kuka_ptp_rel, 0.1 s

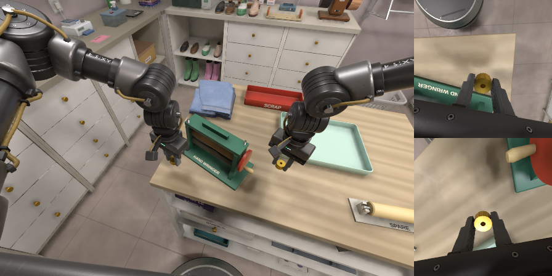R joints 111 24 -128 115 -56 6 -147, 473 -202 79, -1 0 -100, 59 81 -1, 28. L joints 104 20 -117 115 -65 3 155, 458 156 74, 0 1 -100, 47 88 0, 29. Torso joints 737. Base. Camera 127 8 589, 65 7 -76, 10 -99 0

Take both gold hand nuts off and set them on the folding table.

R: PTP_REL {A1 -2.09, A2 -0.27, A3 -0.58, A4 -0.99, A5 0.77, A6 -1.71, A7 -0.66}
R: GRIP(18.6)
L: PTP_REL {A1 -1.75, A2 -0.37, A3 -0.73, A4 -0.98, A5 0.70, A6 -1.61, A7 -0.63}
L: GRIP(19.1)
SET_torso({t1 1.2})
